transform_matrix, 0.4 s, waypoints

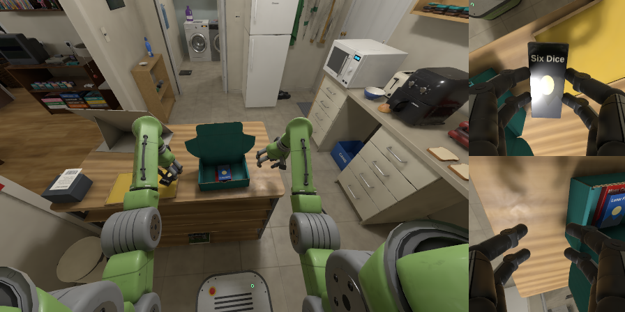R 557 -202 983, 24 24 -94, -1 97 24, 46, tips 19 -31 146, 18 31 147, -18 31 147, -18 -31 147. L 546 237 971, 0 0 -100, 44 90 0, 39, tips 18 28 146, 18 -28 147, -18 -28 146, -18 28 146. Base. Head -6 48. Camera 112 -8 1546, 66 -7 -75, -10 -99 0
right matrix: -0.970 -0.006 0.242 0.557 0.054 0.970 0.237 -0.202 -0.236 0.243 -0.941 0.983; gripper: 0.046; thumb: 0.019 -0.031 0.146; index: 0.018 0.031 0.147; middle: -0.018 0.031 0.147; ring: -0.018 -0.031 0.147
left matrix: -0.899 0.439 0.002 0.546 0.439 0.899 0.003 0.237 0.000 0.003 -1.000 0.971; gripper: 0.039; thumb: 0.018 0.028 0.146; index: 0.018 -0.028 0.147; middle: -0.018 -0.028 0.146; ring: -0.018 0.028 0.146
base: 0.000 0.000 0.000
head: -0.100 0.841

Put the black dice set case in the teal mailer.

right matrix: -0.970 -0.006 0.242 0.557 0.054 0.970 0.238 -0.202 -0.236 0.244 -0.941 0.982; index: 0.018 0.032 0.147; ring: -0.018 -0.031 0.146
left matrix: -0.998 0.052 0.027 0.567 0.052 0.999 -0.005 0.081 -0.028 -0.004 -1.000 0.975; gripper: 0.024; thumb: 0.018 0.013 0.142; index: 0.018 -0.007 0.140; middle: -0.018 -0.008 0.141; ring: -0.018 0.009 0.140
head: -0.102 0.841
